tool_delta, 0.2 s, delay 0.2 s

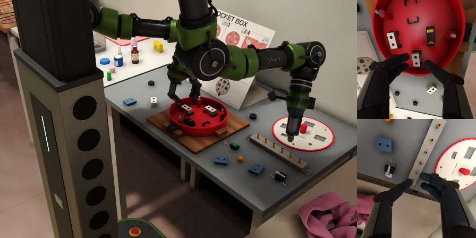R 339 728 1038, 2 100 7, 35 -7 93, 15, tips 0 -17 146, 12 15 146, -12 15 146. L 33 750 1275, 20 98 10, -86 22 -46, 30, tips 0 24 145, 12 -23 147, -12 -23 147. Base. Camera 836, 0 55 84, 100 -1 0

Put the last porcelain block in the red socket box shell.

R500501500500500500499t500500499i500500500m500500500 L410563503493505529501t500500500i500500500m500500500
